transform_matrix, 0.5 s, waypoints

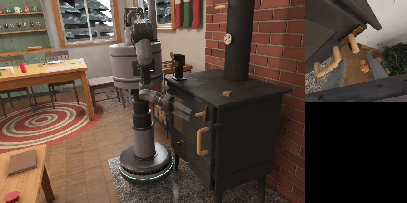R 514 100 791, 72 59 -36, 53 -13 84, 50. Camera 1407 -395 1249, -89 31 -35, 35 93 -7
matrix: -0.448 0.526 0.723 0.514 0.797 -0.132 0.590 0.100 0.406 0.840 -0.360 0.791; gripper: 0.050

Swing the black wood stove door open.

matrix: -0.221 0.768 0.601 0.503 0.765 -0.246 0.595 0.065 0.605 0.591 -0.533 0.761
